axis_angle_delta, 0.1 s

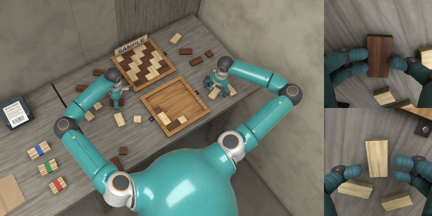R 439 -370 33, 0 0 -100, 84 54 0, 44, tips 0 -31 130, 12 30 131, -12 30 131. L 562 104 10, 0 0 -100, -96 29 0, 29, tips 0 25 129, 12 -22 130, -12 -21 130. Base. Camera -216 254 1423, 42 -22 -88, -37 -93 5

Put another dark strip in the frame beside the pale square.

right position: 0.0 0.0 0.0; gripper: 4.4; thumb: 0.0 0.0 0.0; index: 0.0 0.0 0.0; middle: 0.0 0.0 0.0
left position: 0.0 0.0 1.1; gripper: 1.4; thumb: 0.0 -0.3 -0.1; index: 0.0 0.3 -0.1; middle: 0.0 0.3 -0.1
